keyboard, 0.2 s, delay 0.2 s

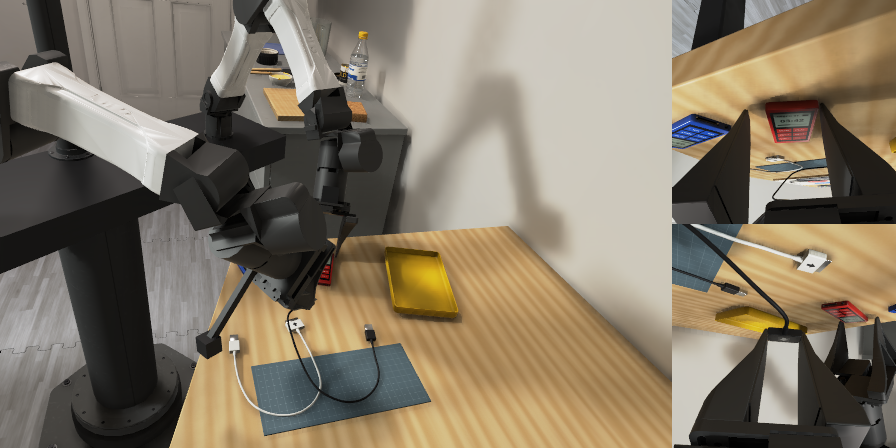R 10 449 484, 56 65 51, -69 2 72, 25. L 40 512 692, -2 83 -55, 100 1 -2, 56. Camera 526, 7 54 84, 99 -13 0

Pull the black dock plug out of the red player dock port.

R> x10 L> d1 r10 q1
